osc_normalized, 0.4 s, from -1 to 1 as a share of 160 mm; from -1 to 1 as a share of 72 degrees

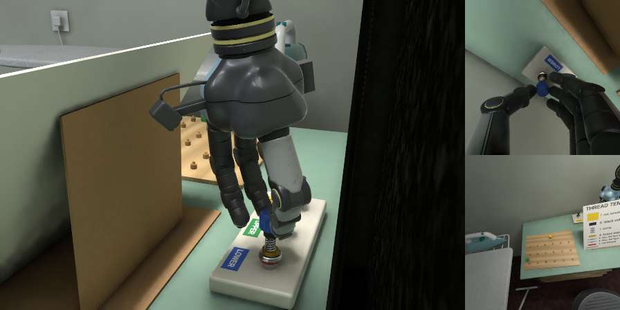R 786 -122 855, 17 11 -98, -55 83 0, 23, tips 0 -24 175, 30 20 177, 0 23 178, -30 20 177. Camera 843 -566 1077, -21 92 -34, 97 23 2

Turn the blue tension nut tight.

[-0.001, 0.007, -0.001, -0.001, -0.006, -0.489, 0.89, 0.000, 0.000, 0.000, 0.000, -0.006, 0.001, 0.000, 0.000, 0.000, 0.000, -0.006, 0.001]
